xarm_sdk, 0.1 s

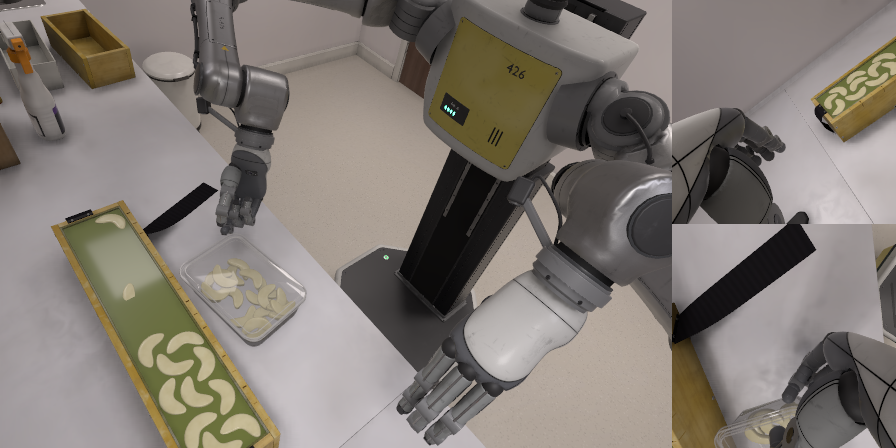R 636 -96 67, 73 59 -34, -27 -21 -94, 14, tips 16 30 122, 18 72 124, 7 47 80, -11 43 71. L 595 318 208, 0 0 -100, -100 0 0, 104, tips 9 10 133, 25 -112 135, 7 -113 135, -11 -113 131. Camera 856 344 632, -51 -45 -74, -76 63 14
right.set_servo_cartesian([636.2, -96.2, 66.7, -110.0, 0.2, -51.4])
right.set_gripper_position(112)
right.move_thumb(16.2, 29.6, 122.3)
right.move_index(17.9, 72.0, 123.8)
right.move_middle(6.6, 46.9, 80.1)
right.move_ring(-10.9, 43.2, 71.0)
left.set_servo_cartesian([594.8, 317.9, 208.2, 179.8, -0.1, -90.0])
left.set_gripper_position(850)
left.move_thumb(8.8, 9.9, 133.1)
left.move_index(24.9, -112.5, 134.8)
left.move_middle(6.5, -112.6, 135.3)
left.move_ring(-11.3, -113.2, 131.3)

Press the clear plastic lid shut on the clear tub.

right.set_servo_cartesian([636.1, -89.9, 66.7, -109.8, 0.1, -51.4])
right.set_gripper_position(110)
right.move_thumb(16.8, 29.5, 122.4)
right.move_index(17.8, 71.7, 123.8)
right.move_middle(6.5, 47.1, 80.4)
right.move_ring(-10.9, 43.2, 71.1)
left.set_servo_cartesian([594.6, 318.0, 208.2, 179.9, -0.1, -90.0])
